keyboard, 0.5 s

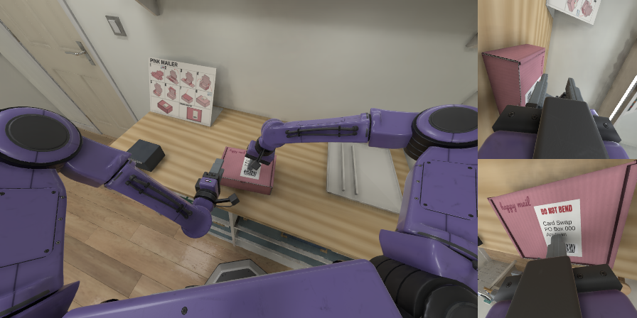R 48 542 385, -30 95 7, 93 31 -21, 0. L -70 482 340, 21 15 97, 4 -99 14, 38. Base. Head -8 52. Camera 1447, 0 79 61, 100 0 0

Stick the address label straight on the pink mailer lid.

R> a6 f2 s26
